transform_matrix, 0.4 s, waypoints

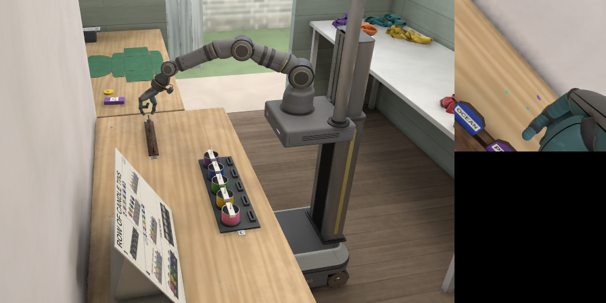R 687 -132 65, 0 0 -100, 100 -1 0, 13, tips 13 22 104, 13 57 105, 5 36 62. Base. Camera 745 1657 971, -19 -83 -53, -98 22 1
matrix: 0.006 1.000 -0.001 0.687 1.000 -0.006 0.000 -0.132 0.000 -0.001 -1.000 0.065; gripper: 0.013; thumb: 0.013 0.022 0.104; index: 0.013 0.057 0.105; middle: 0.005 0.036 0.062
base: 0.000 0.000 0.000

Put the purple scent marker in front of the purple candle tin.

matrix: 0.006 1.000 -0.001 0.687 1.000 -0.006 0.000 -0.132 0.000 -0.001 -1.000 0.046; gripper: 0.003; thumb: 0.012 0.024 0.105; index: 0.012 0.055 0.106; middle: 0.005 0.036 0.063
base: -0.001 -0.001 0.000
